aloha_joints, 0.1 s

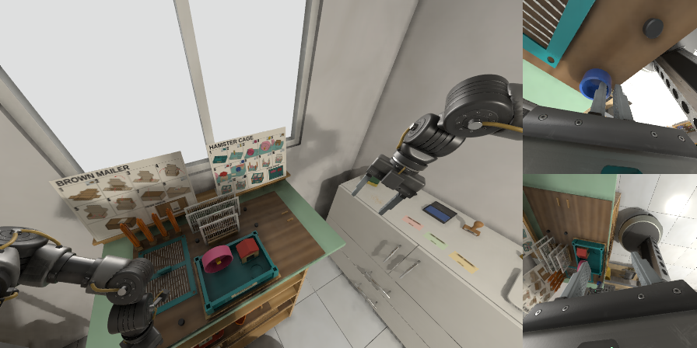R joints 124 57 -113 115 -71 28 16, 461 -325 1247, 0 31 -95, -71 -68 -22, 70. L joints 68 43 -123 124 -66 -32 134, 245 325 884, -17 12 -98, -58 -81 0, 13. Torso joints 912. Base. Camera 136 -5 1619, 78 -4 -63, -6 -100 0
[1.178, 0.751, -2.153, 2.169, -1.152, -0.558, 2.345, 0.12, 2.161, 0.995, -1.978, 2.001, -1.248, 0.493, 0.273, 0.64, 0.912, 0.000, 0.000, 0.000]

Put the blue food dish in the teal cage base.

[1.178, 0.750, -2.153, 2.169, -1.152, -0.557, 2.346, 0.00, 2.160, 0.994, -1.978, 2.000, -1.247, 0.493, 0.273, 0.64, 0.912, 0.000, 0.000, 0.000]
